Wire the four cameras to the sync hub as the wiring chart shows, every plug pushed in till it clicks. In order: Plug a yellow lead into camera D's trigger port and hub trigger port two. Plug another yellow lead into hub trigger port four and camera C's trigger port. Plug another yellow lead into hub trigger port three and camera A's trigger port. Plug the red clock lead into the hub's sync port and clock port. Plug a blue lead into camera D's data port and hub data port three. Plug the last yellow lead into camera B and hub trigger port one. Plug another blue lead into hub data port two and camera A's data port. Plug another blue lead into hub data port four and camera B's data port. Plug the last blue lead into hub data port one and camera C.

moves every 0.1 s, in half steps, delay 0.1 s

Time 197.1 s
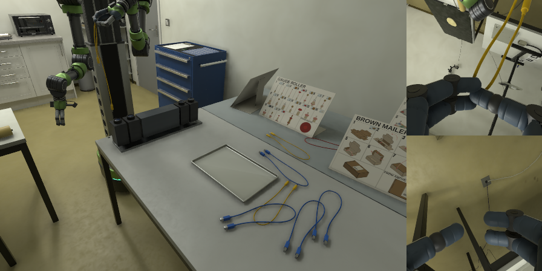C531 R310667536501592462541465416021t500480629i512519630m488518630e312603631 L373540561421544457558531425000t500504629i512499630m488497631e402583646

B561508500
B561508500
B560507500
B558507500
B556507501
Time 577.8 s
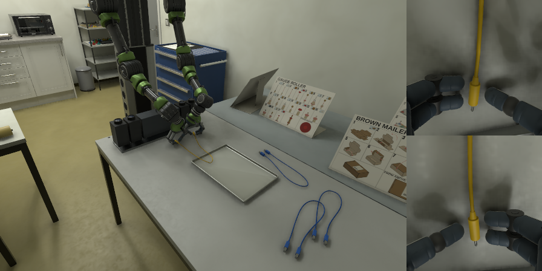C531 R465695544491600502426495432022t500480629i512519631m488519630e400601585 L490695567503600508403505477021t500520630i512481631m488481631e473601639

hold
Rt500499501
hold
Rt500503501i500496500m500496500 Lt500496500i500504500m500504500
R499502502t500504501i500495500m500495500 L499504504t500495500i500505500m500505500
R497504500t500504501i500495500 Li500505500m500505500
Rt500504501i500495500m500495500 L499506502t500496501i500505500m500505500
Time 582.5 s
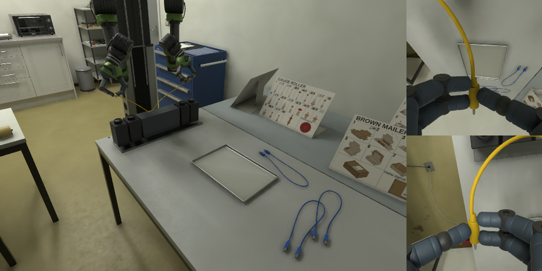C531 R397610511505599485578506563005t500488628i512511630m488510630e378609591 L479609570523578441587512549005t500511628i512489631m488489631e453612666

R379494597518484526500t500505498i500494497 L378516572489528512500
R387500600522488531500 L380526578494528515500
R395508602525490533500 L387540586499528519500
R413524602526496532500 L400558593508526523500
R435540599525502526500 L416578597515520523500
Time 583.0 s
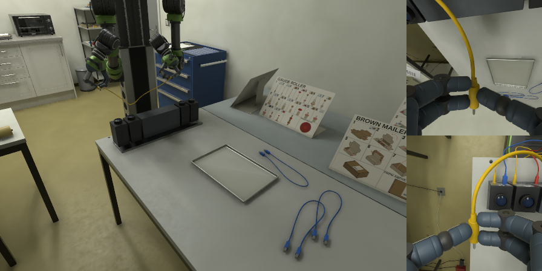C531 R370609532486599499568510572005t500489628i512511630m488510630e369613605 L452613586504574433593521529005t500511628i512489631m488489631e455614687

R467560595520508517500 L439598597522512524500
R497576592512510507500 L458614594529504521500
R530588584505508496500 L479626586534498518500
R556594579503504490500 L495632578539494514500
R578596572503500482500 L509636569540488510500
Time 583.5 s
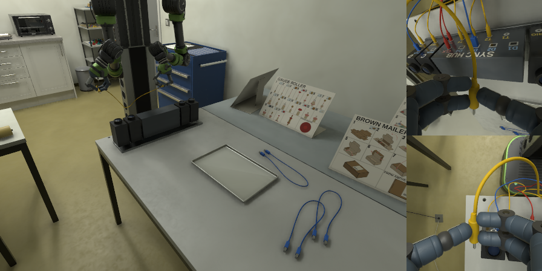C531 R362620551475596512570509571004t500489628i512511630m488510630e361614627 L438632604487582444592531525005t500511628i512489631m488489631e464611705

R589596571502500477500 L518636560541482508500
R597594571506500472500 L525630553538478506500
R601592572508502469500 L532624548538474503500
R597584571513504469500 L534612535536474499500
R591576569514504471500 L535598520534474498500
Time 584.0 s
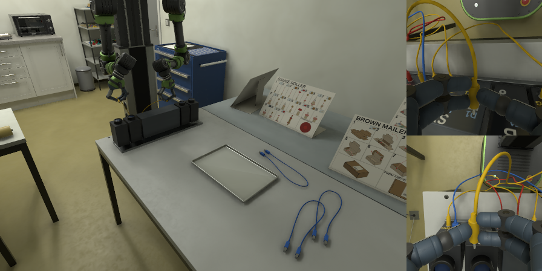C531 R383643568491598515570495571004t500489628i512511630m488511630e349611637 L442664620487595471584526547005t500511628i512489631m488489631e462610709

R578564562516504475500 L530582503524480498500
R570552554515504479500 L527570490514488498500
R557540544512504484500 L521556481504496498500
R544530535509504487500 L518542479498500499500
R526518522 L511526486497502500500
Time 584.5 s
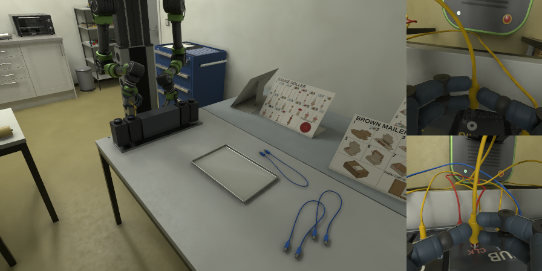C531 R400657582508597525570477567004t500489628i512511630m488511630e344610636 L449683621491599485577516561005t500511628i512489631m488489631e457612702

R512508511 Lt500496498m500504498
Lt500497498i500504498m500503498
R500498503501500498500
hold
hold
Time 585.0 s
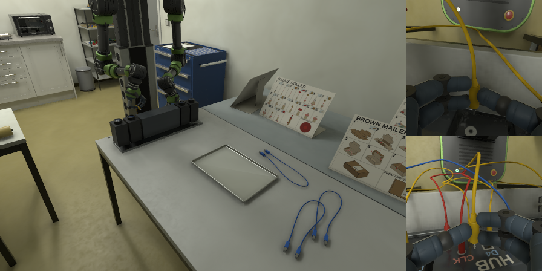C531 R404659585512596527570473566004t500489628i512511630m488511630e343610635 L450686619490598484578517560005t500511628i512489631m488489631e456612700

hold
L504496495500504500500
L508494489500508500500
L512494484500510500500
L512494487500510500500
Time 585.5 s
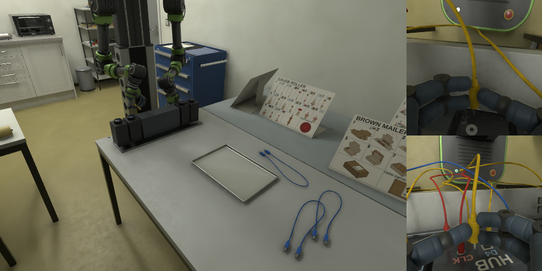C531 R404659585512595528570472566004t500489628i512511630m488511630e343610635 L451686618490598485579517559005t500512628i512489631m488489630e456613700

L512496487
L512496487
L509498487
L509498487
L507500490
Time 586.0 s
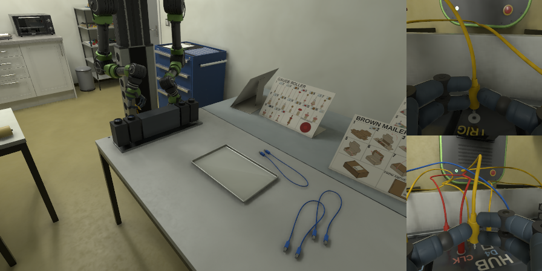C531 R404659585512595528570472566004t500489628i512511630m488511630e343610635 L454685615489598485582517555005t500512628i512489631m488489630e455613698

L506500492
L506500495
L505500494
hold
R500500500 L502498497t500495498i500505498
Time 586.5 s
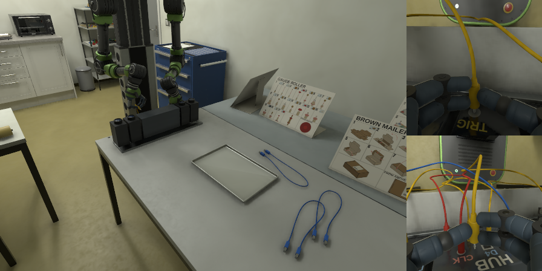C531 R404659585512595528570472566004t500489628i512511630m488511630e343610635 L455685613489598485582517555005t500511628i512489631m488489630e455613696

Lt500494497i500505497m500504498
Li500506497
hold
Lt500493496i500507496m500505497
L504500495t500490494i500509495m500508496
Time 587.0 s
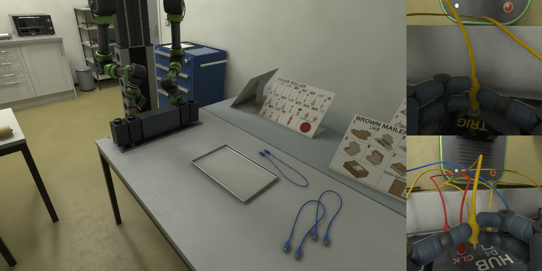C531 R404659585512595527570472566004t500489628i512511630m488511630e343610635 L455685613489598485582517555005t500511628i512489631m488490630e455613696

L506500492i500510495
L507500490t500490494
L508498489m500509495
Rt500505497m500497499 L509498487t500493496i500509495m500507496
L511498486t500495498i500507497m500506498
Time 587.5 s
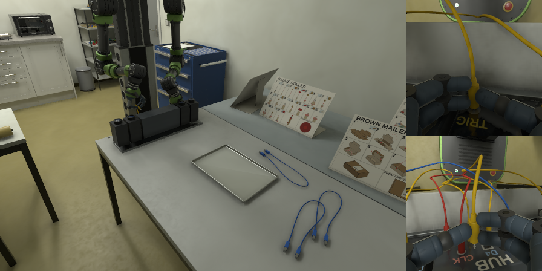C531 R404659585512595527570472566004t500489628i512511630m488511630e343610635 L456685612489598485582517555003t500510627i512489631m488490630e454613695

Lt500497499i500506497m500504498
Rt500504498m500497499
Rt500503499i500495497m500498500
hold
hold
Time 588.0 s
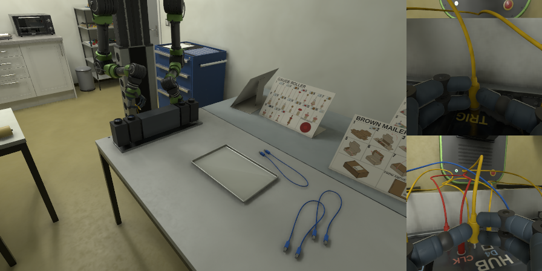C531 R404659585512595527570472566004t500489628i512511630m488511630e343610635 L457685611490598485582517555004t500510628i512489631m488490630e454613694

Rm500498499 L501500496t500498499i500503499m500502499
L498500499t500499500i500501500m500501500
Lt500501500i500498500m500498500
L499496502t500503500i500497500m500497500
L496482505t500504500i500496500m500496500
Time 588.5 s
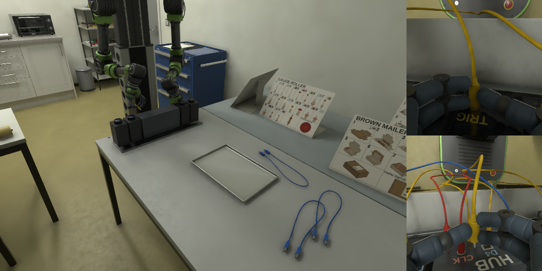C531 R404659585512595527570472566004t500489628i512511630m488510631e343610635 L456685611490598485582517555006t500511628i512488632m488489631e454613695

R500500503 L492462511t500506500i500495499m500495500
R506500512498500499500 L480440527500502500500t500505501
R519502524496502499500 L474422543496504499500t500503501i500498499
R539506538490502497500 L488402551488506499500
R559512551485502494500 L518388550483506500500
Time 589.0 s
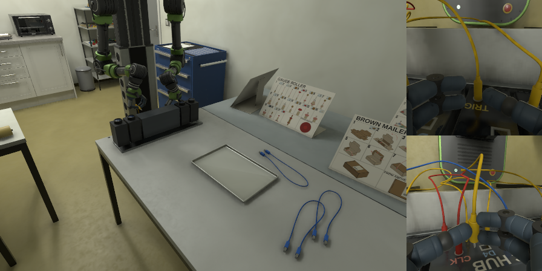C531 R405659586512596527570473566004t500489628i512511630m488510631e342610635 L454676615490598484582517554018t500518629i512482631m488484631e455613700

R580520564479500487500 L565394543487500498500
R594528574479500485500t500504498m500497498 L605414540496492495500
R598540579480502483500i500494497 L633438536505484494500
R595550577483506485500t500505497m500496498 L646454535512478494500
R579566561488510493500 L648466535514476498500
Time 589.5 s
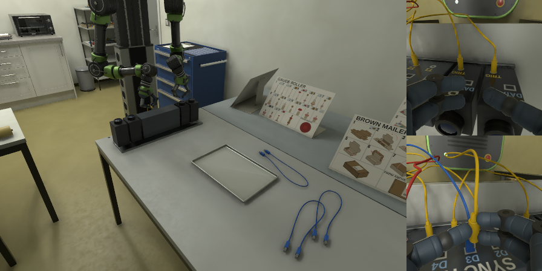C531 R422665600520597512569478569004t500489628i512511630m488510631e340611623 L468655624492597477582519555018t500518629i512482631m488483631e451610712

R562576541489514502500 L644470534513474499500
R545578516493514510500 L631474532508478499500
R534570498498512513500 L617476529505484496500
R527554487502508511500 L595482526504490495500
R518540486501504508500 L576486521501492496500
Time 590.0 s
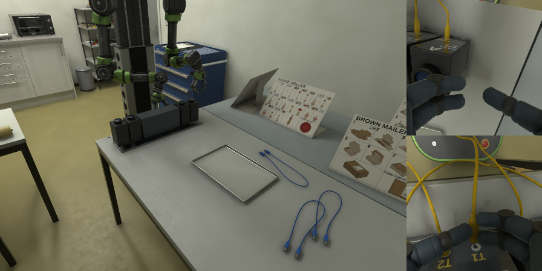C531 R436680607518598502575485564004t500489628i512511631m488510631e353613618 L498649631495599484571515569018t500518629i512482631m488483631e444612699

R508524489 L547490514
Rt500504498i500495498 L522494507
Rt500503499i500496498m500497498
L499500502501500498500
hold
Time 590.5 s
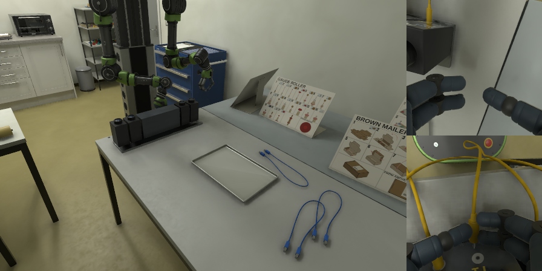C531 R438686605514599502577487563004t500489628i512511631m488510631e359614618 L509647634497599484569514571018t500518629i512482631m488483631e445613694

Rt500504498
hold
R500498500498498499500
R504496498498492496500
R505496496496488495500
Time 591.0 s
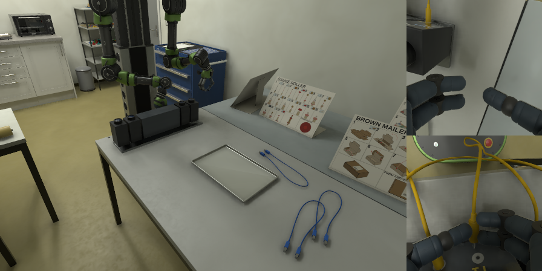C531 R438686605515599502577487563004t500489628i512511631m488510631e359614618 L509647634498599484569513571018t500518629i512482631m488483631e445613694

R506494495496488495500
R506496492497490498500
R507496490
R508498489
R507498490
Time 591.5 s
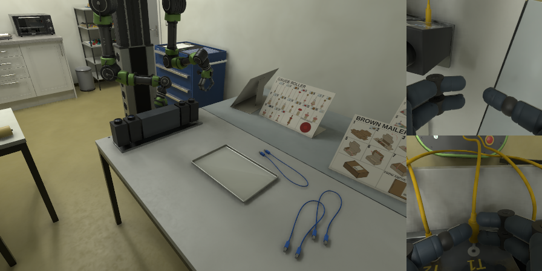C531 R440685603517599501571487569004t500489628i512511631m488510631e358614618 L509647634498599484569513571018t500518629i512482631m488483631e445613694

R506500492
R504500495
R504500495
R502498497i500495497
Rt500505497i500494497
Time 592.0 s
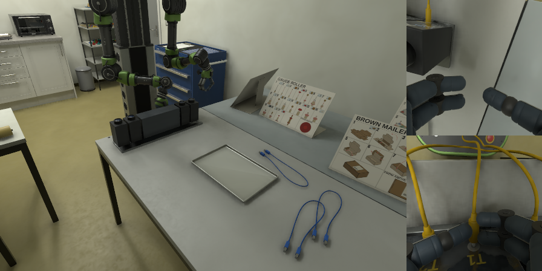C531 R441685602517599501571487569004t500489628i512511631m488510630e360614618 L509647634498599484569513571018t500518629i512482631m488483631e445613694

Rt500506497m500496498
hold
Ri500494496
R502498497t500508495i500491494m500493496
R505498494t500510494i500490494m500492496
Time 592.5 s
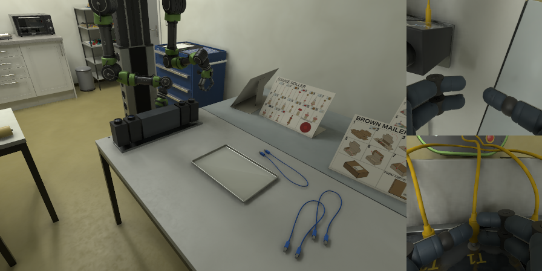C531 R441685602517599501571487569004t500490628i512511631m488510631e360614618 L509647634498599484569513571018t500518629i512482631m488483631e445613694

R509498492i500489494
R509498492m500491495
R510498490
R511498488
R511498488
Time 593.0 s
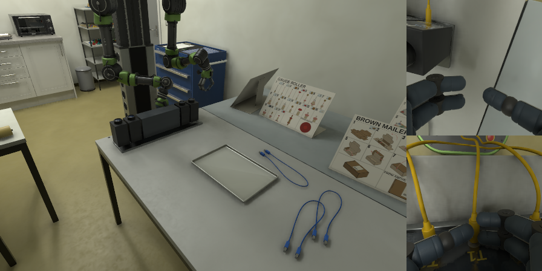C531 R442685601516599502571487569003t500491627i512511631m488510631e361614618 L509647634498599484569513571018t500518629i512482631m488483631e445613694

hold
hold
hold
hold
hold
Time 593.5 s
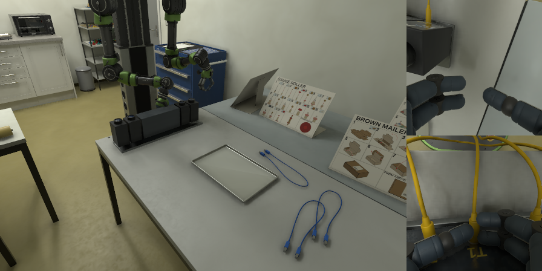C531 R443685600516599501571487569003t500491627i512511631m488510631e361614618 L509647634498599484569513571018t500518629i512482631m488483631e445613694

hold
hold
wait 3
R504500498t500505497i500493496m500495497 L507492490498492499500t500502500i500499500m500498500
R502500501t500501500i500499500m500499500 L515482479495484496500
R500500503t500499500i500501500m500501500 L531470458487472488500
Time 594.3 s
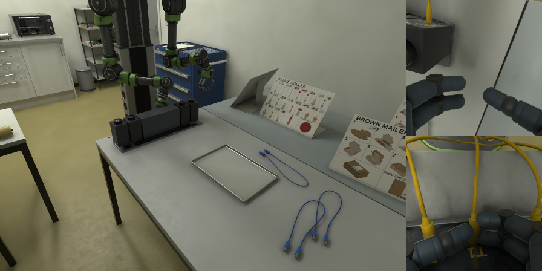C531 R443685600517599501571487569003t500491627i512511631m488510631e361614618 L509646633498599483567513573020t500519629i512482631m488482631e445613694

R499496502t500497500i500503500m500503500 L545462442477464481500i500499500
R495482506t500496500i500504500m500505500 L558456428463452480500
R491460513t500494501i500506500m500506500 L561452423450442483500
R476436529499496494500t500492502 L557454430442436492500
R464416538499496487500t500491502i500503499m500503500 L549458440437434501500
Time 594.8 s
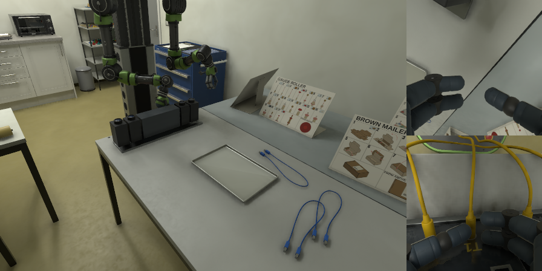C531 R443681601517598501571487569011t500487627i512516631m488515631e360614618 L521638619519591463542527587022t500520629i512481631m488481631e451614686

R473396530500508470500t500490502i500502499m500503500 L542464449437432511500
R500380510502526454500t500495501 L536468454437432518500
R529380487506550445500t500499500 L534472458439432525500
R550390470514566443500t500502500 L533474462442434532500
R560410462524578448500 L532476464444434539500
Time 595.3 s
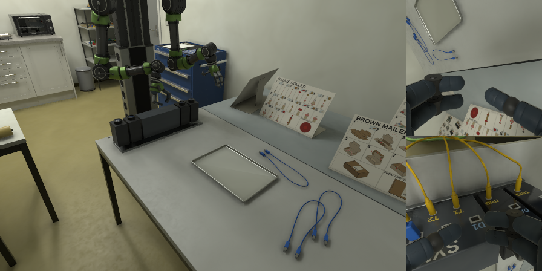C531 R442658604544590496575465556023t500478630i512519630m488519631e347612618 L530630607537570439493567574022t500520629i512481631m488481631e454614682

R565428459530584453500 L532476464448436544500
R562444459534586460500 L530476463452436549500
R560454459540584465500 L530474463456438552500
R558460461544584470500 L532470459460438558500
R560466462549584474500 L538468456465440561500
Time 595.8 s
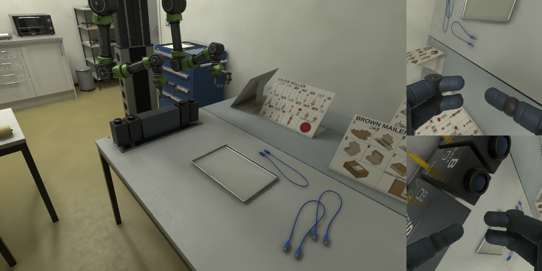C531 R457643594564575481575434492022t500480629i512519630m488519631e352613620 L538625598545561435440575528022t500520629i512481631m488481631e460614678

R560468462551584481500 L544462448470440565500
R561468461553582485500 L549458440477442568500
R566466457557580490500 L558450428487442568500
R572464453559580494500 L564446423498444563500
R579460446560580502500 L564446420511448553500
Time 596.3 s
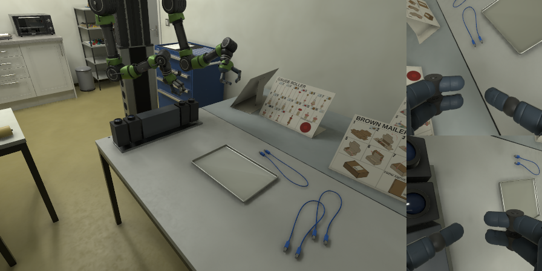C531 R472636585558577472540443428022t500480630i512519630m488519631e368614617 L549616585541572444409537481022t500520629i512481631m488481631e477609666

R580460445558574508500 L556450427519454539500
R558468461541550508500 L536464452516470522500
L514480478
hold
R495496504500502500500
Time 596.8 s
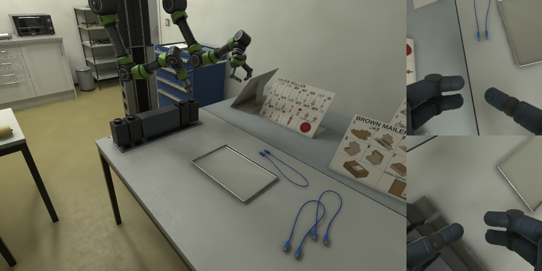C531 R485630576543587477507472404022t500480629i512519630m488519631e389610607 L559609573535585461410519460022t500520629i512481631m488481631e495598650

L495496504500500500500
R497500500500500500500
hold
R498500499 L498500499
Rt500493506i500506506m500506506
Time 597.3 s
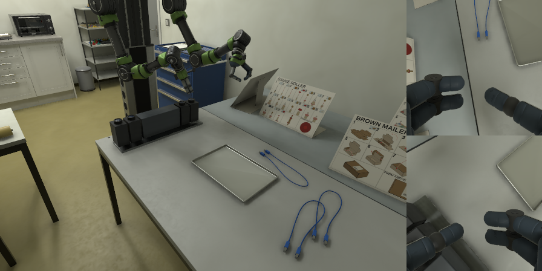C531 R484630577543587477506472404022t500480629i512519630m488519631e389610606 L558609574535585461410519460022t500520629i512481631m488481631e495598650

Rt500476516i500523515m500523515
Rt500457517i500543517m500543517
Rt500456510i500547509m500547509
Rt500471502
Rt500485498i500517498m500516498
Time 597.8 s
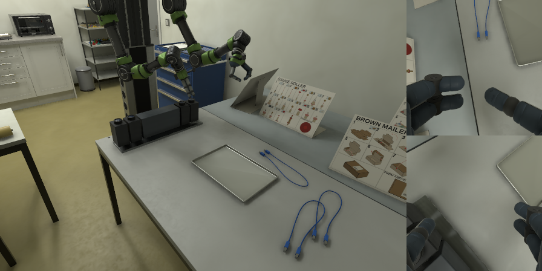C531 R484630577543587477506472404111t500435648i512564648m488564649e389610606 L558609574535585461410519460022t500520629i512481631m488481631e495598650

Rt500493498i500506499
hold
hold
Lt500507507i500494506m500494506
Lt500524516i500477515m500477515
Lt500543517i500458517m500457517
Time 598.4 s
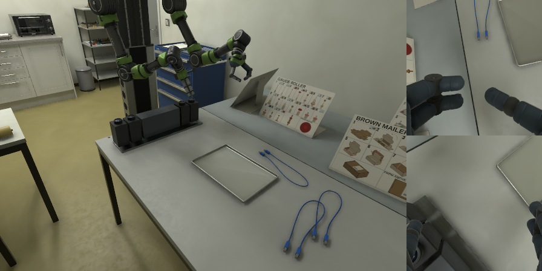C531 R484630577543587477506472404126t500425645i512574647m488574647e389610606 L558609573535585461410519460024t500521631i512480632m488480632e495598650

Lt500544509i500453509m500453509
Lt500529502
Lt500514499i500483498m500483498
Lt500507499
Lt500504499
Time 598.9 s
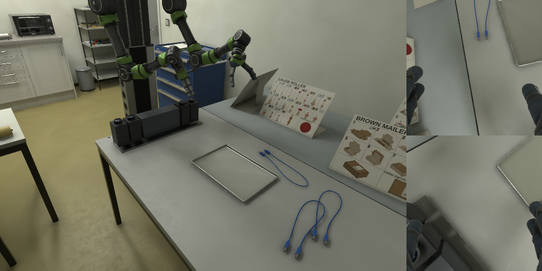C531 R484630577543587477506472404126t500425645i512574647m488574647e389610606 L558609573535585461410519460126t500571647i512428647m488428647e495598650

R504496495503504502500t500505500i500496500m500496500 L498496499500498500500t500497499i500504500m500504500
R537480473518526513500t500512500i500488500m500488500 L507488488502488501500t500489500i500512500m500512500
R576464447535548526500t500512500i500488500 L512482477502478501500t500489500
R601452433542560541500t500511500i500489500m500490499 L512484477502480501500t500489499i500510499m500510499
R605452431540560550500t500511500i500489500m500490499 L507492488502488501500t500490499i500510499m500510499
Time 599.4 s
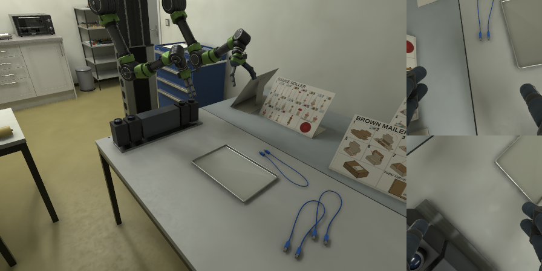C531 R490628573534592480495481402111t500435646i512564647m488563647e398606601 L559607572536586464412518455112t500565646i512436647m488436647e496596648

R599450436534562548500t500512500i500489500m500490500 Lt500489500i500511500m500511500
R590450442526568536500t500511500i500489500m500489500 Lt500488500i500512500m500512500
R586450444516578519500t500511500i500489500m500488500 L495496504t500488500i500512500m500512500
R584454443508586506500t500511500i500489500m500489500 Lt500489500i500512500m500512500
R581458443502584497500t500511500i500489500m500488500 Lt500488500i500512500m500512500
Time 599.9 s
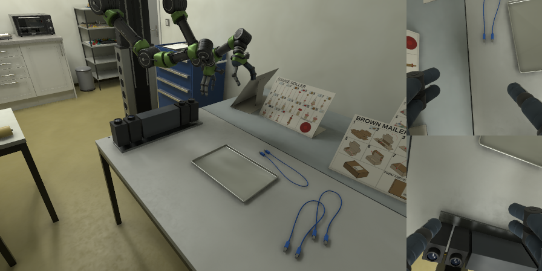C531 R512618559498600498450497414080t500451646i512548647m488548647e429580584 L561607570538586466415518451079t500548646i512452647m488452647e496596647

R575464446500578493500t500512500i500488500m500488500 Lt500488500i500512500m500512500
R563470455498566493500t500512500i500488500m500488500 Lt500488500i500512500m500512500
R550474465498556493500t500512500i500488500m500488500 Lt500488500i500512500m500512500
R534482478496538495500t500512500i500488500m500488500 Lt500488500i500512500m500512500
Rt500511500i500488500m500488500 Lt500489500i500512500m500512500
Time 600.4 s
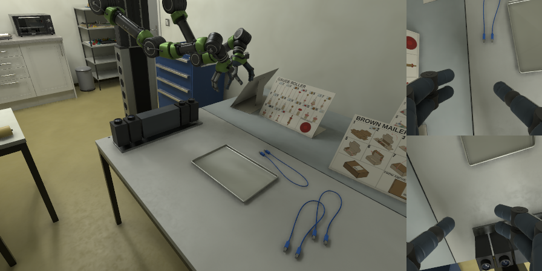C531 R528610548499600501411499454045t500469646i512531647m488531647e437567580 L561607570538586466415518451045t500531646i512469647m488469647e496596647

Rt500505499i500496499m500496499 Lt500496499i500503499m500503499
Rt500502500i500498500m500498500 Lt500498500i500501500m500501500
Rt500503499i500497499m500497499 Lt500497499i500502499m500502499
Rt500510497i500491498m500492498 Lt500489497i500508498m500508498
Rt500502500i500497500m500497500 Lt500499500i500500501m500500501
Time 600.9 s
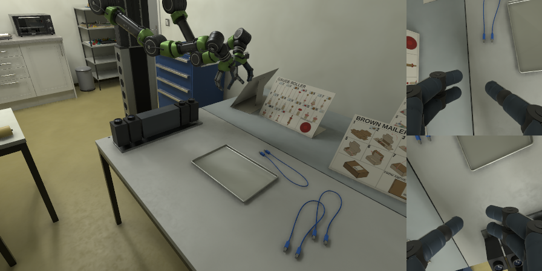C531 R530609546500600500408500462027t500478645i512522647m488522646e437566580 L561606570538586466415518451027t500522645i512478646m488477646e496596647

Rt500505498i500496499m500496499 Lt500499500i500501500m500501500
R493498500t500496502i500502501m500502501 Lt500504502i500499501m500499501
Rm500501501 Lm500501500
hold
hold
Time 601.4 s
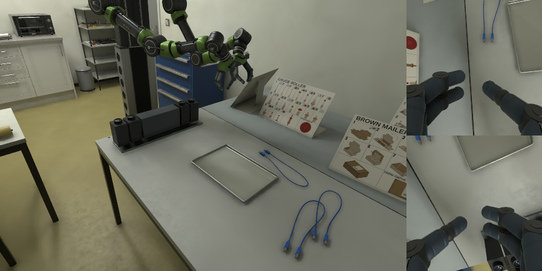C531 R530609546500600500408500462019t500482645i512518646m488518646e437566580 L561606570538586466415518451022t500519645i512481646m488480646e496596647

hold
B504498501
B514493505
B526487509
R499502492 L499502492 B535483513
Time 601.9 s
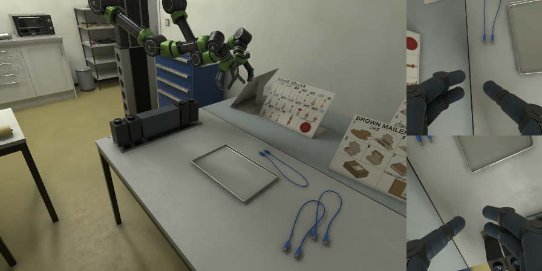C531 R531609545501600499408500461021t500480646i512519646m488519647e438566577 L562606569538586466415518450022t500520646i512481646m488481646e497596645

B539481514
B539481513
B534484511
B524489509
B511495505
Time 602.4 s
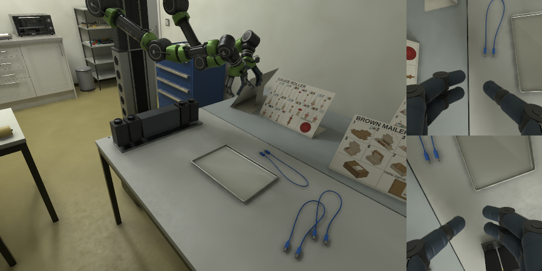C531 R542610527500600500410500457021t500480646i512519646m488519647e446566558 L571607553539586469418518446022t500520646i512481646m488481646e502596629

B506499503
B511501504
B521502507
B530502511
B538502514
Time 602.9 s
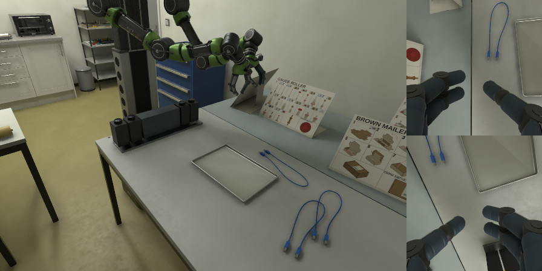C531 R547608527501600499411500455021t500480646i512519646m488519647e452566553 L576605554541586469419518444022t500520646i512481646m488481646e506596625

B544503515
B546503516
B546503517
B543503517
B539503515
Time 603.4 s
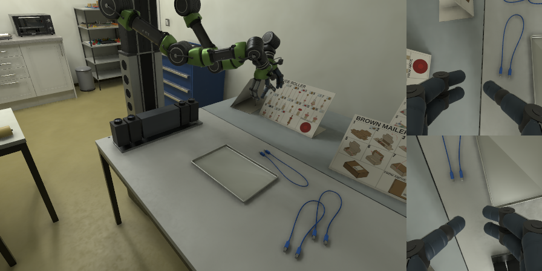C531 R572609518500600500414500449021t500480646i512519646m488519647e473566540 L599607545542586472422518440022t500520646i512481646m488481646e522596614

B533502512
B526502509
B517501506
hold
hold
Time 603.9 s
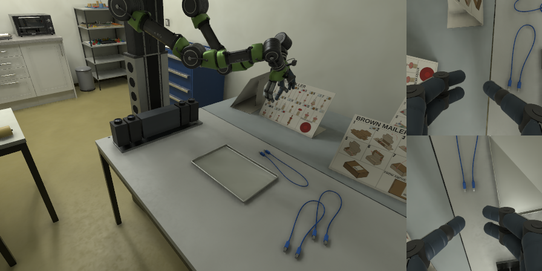C531 R586610513500600500416500446021t500480646i512519646m488519647e488566532 L612607542543586473424518437022t500520646i512481646m488481646e534596608

hold
B501500500
R500504497 L501504496
R503512494e504500496 L503514494e503506497
R500520497e503516497 L500522497e503518497
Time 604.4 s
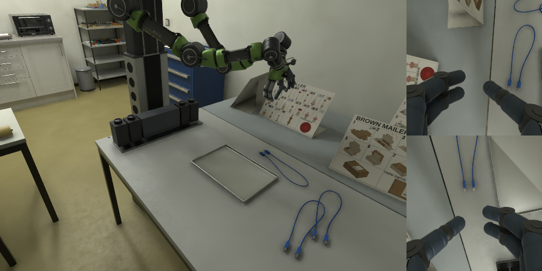C531 R585609514500600500416500446021t500480646i512519646m488519647e489566531 L612607543543586473424518437022t500520646i512481646m488481646e535596607

R494528500e501530499 L494528503e501532499
R491536503e501538499 L493534504e503540497
R494546503e503542497 L494546503e501546499
R496558501e503546497 L497558500e500550500
R499562499e503546497 L499562499e500552500
